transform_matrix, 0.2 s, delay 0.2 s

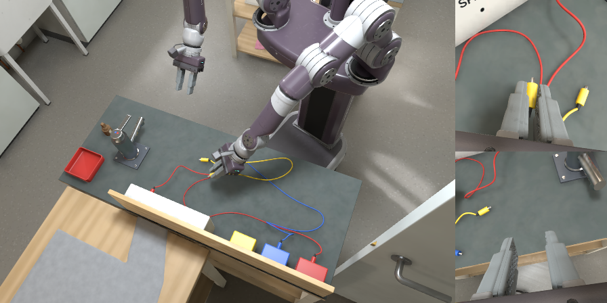R 434 -277 186, 62 17 -76, 25 -97 -1, 34. L 579 -16 83, 53 -38 -76, -57 -82 1, 13. Base. Camera 828 396 1163, -28 -36 -89, -66 75 -9
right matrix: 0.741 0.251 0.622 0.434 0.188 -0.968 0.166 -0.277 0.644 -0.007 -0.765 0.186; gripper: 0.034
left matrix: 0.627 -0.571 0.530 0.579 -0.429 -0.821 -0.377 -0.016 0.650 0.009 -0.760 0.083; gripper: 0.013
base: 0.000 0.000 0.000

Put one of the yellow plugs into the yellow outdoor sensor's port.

right matrix: 0.741 0.250 0.623 0.434 0.188 -0.968 0.166 -0.277 0.644 -0.006 -0.765 0.186
left matrix: 0.747 -0.300 0.593 0.586 -0.236 -0.954 -0.185 0.055 0.621 -0.002 -0.784 0.082; gripper: 0.000
